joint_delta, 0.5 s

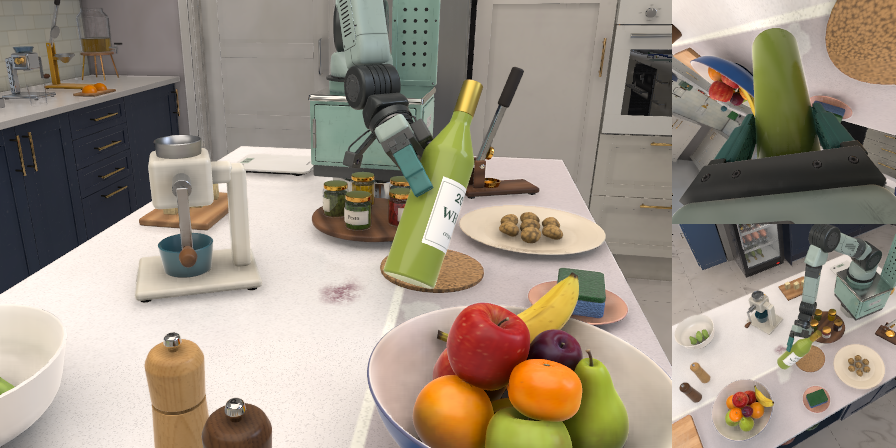R joints -6 48 12 118 150 33 133, 526 204 160, 57 53 -63, -80 19 -57, 77. Camera 1406 313 434, -90 -26 -34, -28 96 -1

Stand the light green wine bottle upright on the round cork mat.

R612461633595526435716490
